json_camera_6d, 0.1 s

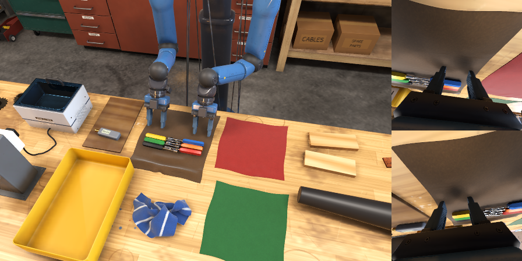R -169 -29 1186, -9 92 37, 97 17 -19, 50. L 26 5 1148, -9 93 37, 97 17 -19, 50. Camera 1799, -4 -62 -78
{"right": {"position": [-0.169, -0.029, 1.186], "rotation": [0.237, -0.342, 0.910, 0.967, 0.174, -0.186], "gripper": 0.050}, "left": {"position": [0.026, 0.005, 1.148], "rotation": [0.236, -0.338, 0.911, 0.967, 0.170, -0.188], "gripper": 0.050}}

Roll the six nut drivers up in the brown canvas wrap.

{"right": {"position": [-0.167, -0.033, 1.193], "rotation": [0.233, -0.352, 0.907, 0.968, 0.174, -0.181], "gripper": 0.050}, "left": {"position": [0.028, 0.002, 1.155], "rotation": [0.237, -0.346, 0.908, 0.967, 0.172, -0.187], "gripper": 0.050}}
